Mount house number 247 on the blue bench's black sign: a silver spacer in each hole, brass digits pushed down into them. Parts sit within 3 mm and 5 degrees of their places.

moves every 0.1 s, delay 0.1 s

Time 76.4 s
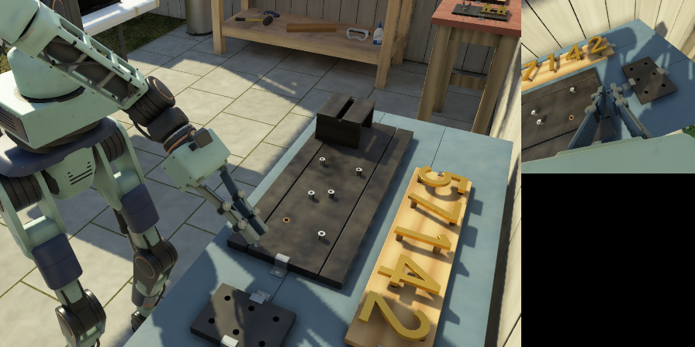C537 R499640399564562455443499418012e403531398

R522502539501490500500
R520504534500491500500
R517505530500492500500
R512506522500494500500
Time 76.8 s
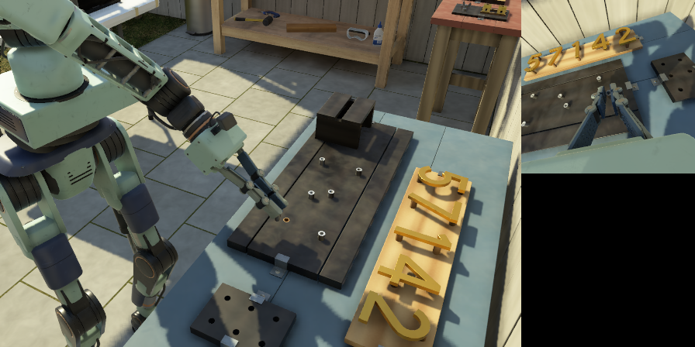C537 R509641415569563464455499411012e413533399

R508506515500496500500
R504506508
R502505503500499500500
R500503501
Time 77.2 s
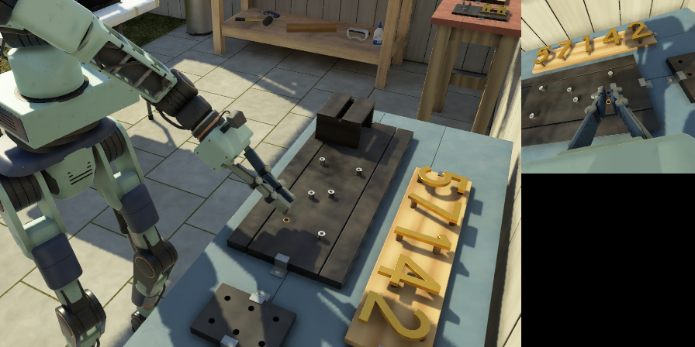C537 R512643421571563468459499409012e418537399

R500502500
R500501500
hold
hold
hold
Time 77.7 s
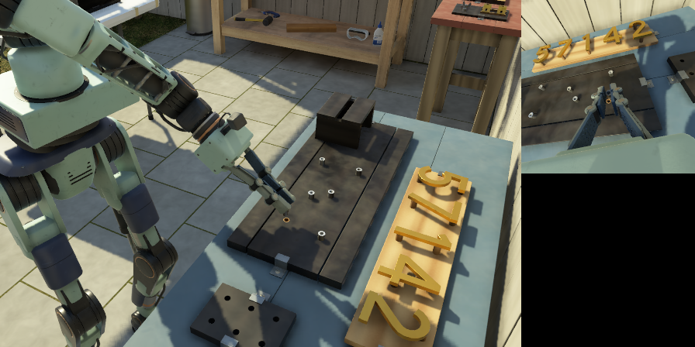C537 R512644421571563468460499408012e418538399

hold
R502504504
R503507508
R502509506
R500509502
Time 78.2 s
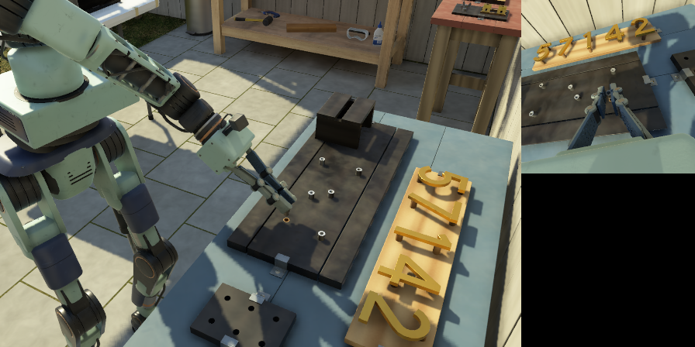C537 R513646423571563468460499408012e421540399

R500507500
R500505500
R500504500
R500504500
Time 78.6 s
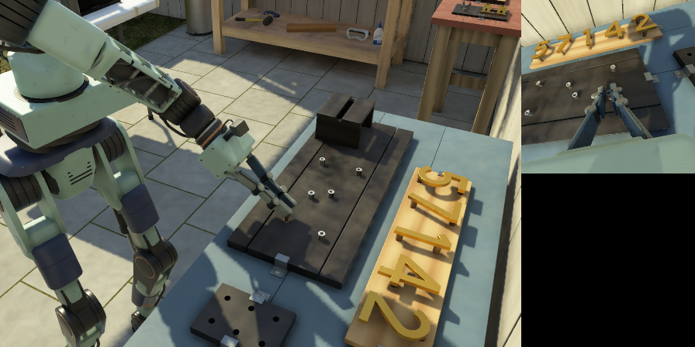C537 R513649423571563468460499408012e422543398

R500505500
R500506500
R500505500
R500504500
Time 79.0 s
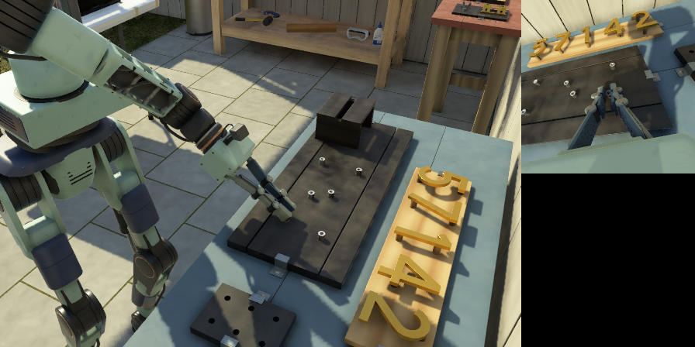C537 R513651423571563468460499408012e423546397

hold
R500501500
hold
hold
R500501500501500500520
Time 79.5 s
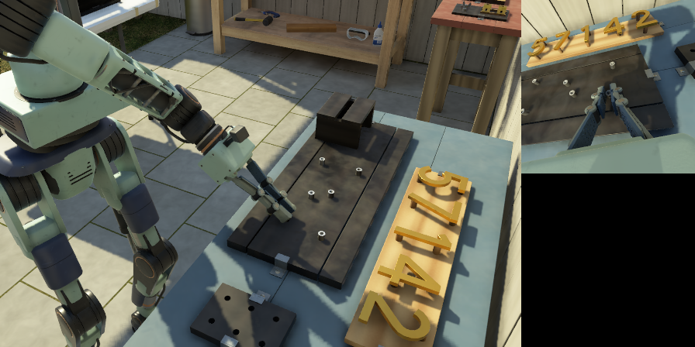C537 R513652423571563468460499408012e423547397

hold
hold
hold
hold
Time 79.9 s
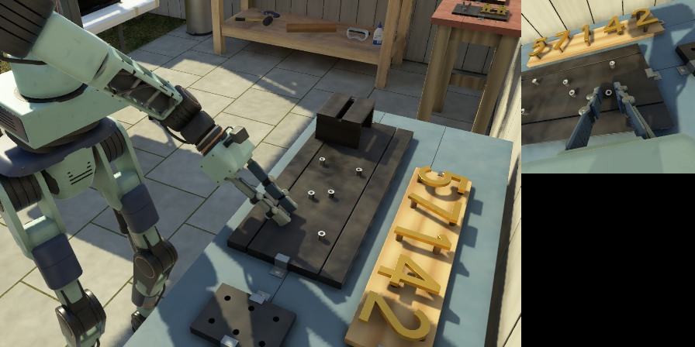C537 R513652423571563469460500408032e423547397

hold
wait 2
R500495500
R500490500
R500486500
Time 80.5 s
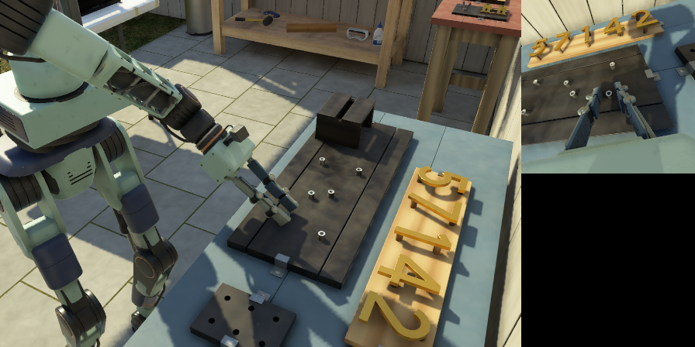C537 R513651423571563469460500409032e422546397

R500484500500500500497
R503484496500502500500
R508486489500504501500
R515488478501508501500
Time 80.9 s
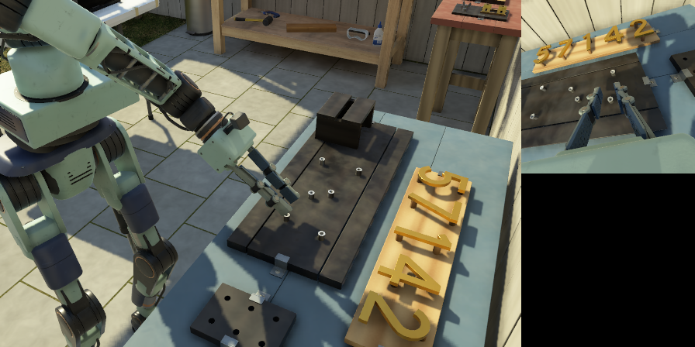C537 R513645422571563468459500409029e421539399

R521489468501512501500
R527492461502515502500
R529495457502517502500
R529497456502517502500
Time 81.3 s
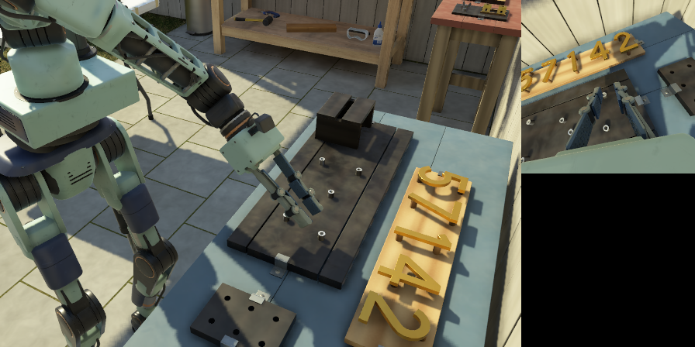C537 R524640407561566456441501419029e424535403

R529498455502517502500
R530498455502517501500
R530499455501517501500
R529501456501517502500
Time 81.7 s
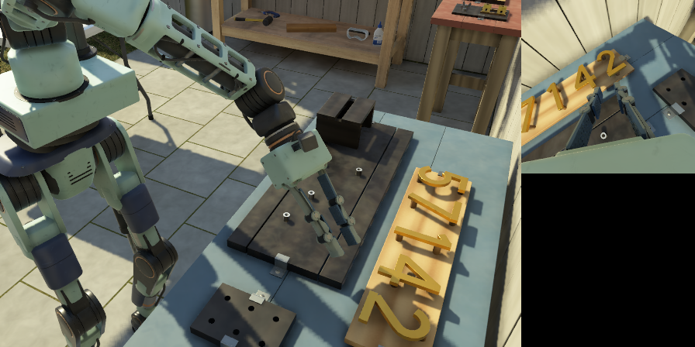C537 R535639389548568445424501435029e434537407

R528503457502517502500
R524504462501515501500
R521505467501512501500
R515507476500508501500
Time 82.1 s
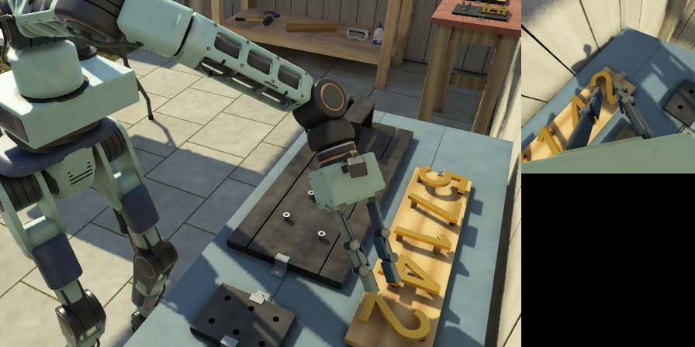C537 R548640369530572437409500458029e447548411

R510508484500506500500
R505507491
R502505495499501500500
R500503498
